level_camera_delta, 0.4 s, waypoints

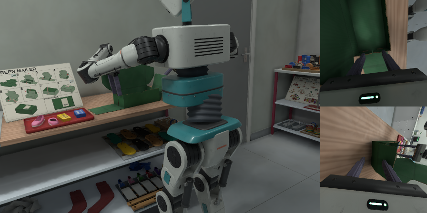R 18 315 1639, -67 61 -42, -55 -79 -27, 67. L -275 315 1438, 12 99 8, 55 0 -84, 65. Base. Camera 1253, -2 28 96, 100 6 0

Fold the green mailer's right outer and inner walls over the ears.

R454494470511491502489 L501516500500500501501 B500500500
